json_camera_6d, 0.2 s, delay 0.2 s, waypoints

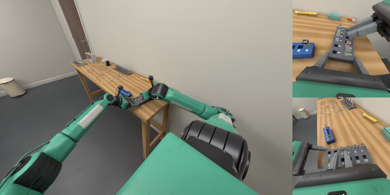R -22 -22 718, -48 6 88, 80 -37 47, 19. L -91 36 729, 69 10 72, 59 50 -63, 80. Camera 503, 0 -78 -62
{"right": {"position": [-0.022, -0.022, 0.718], "rotation": [-0.356, -0.925, -0.130, 0.802, -0.374, 0.466], "gripper": 0.019}, "left": {"position": [-0.091, 0.036, 0.729], "rotation": [0.423, -0.861, -0.283, 0.592, 0.499, -0.633], "gripper": 0.080}}

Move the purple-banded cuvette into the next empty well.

{"right": {"position": [-0.032, -0.024, 0.729], "rotation": [-0.353, -0.926, -0.133, 0.805, -0.373, 0.462], "gripper": 0.019}, "left": {"position": [-0.091, 0.037, 0.729], "rotation": [0.423, -0.855, -0.299, 0.587, 0.510, -0.628], "gripper": 0.070}}
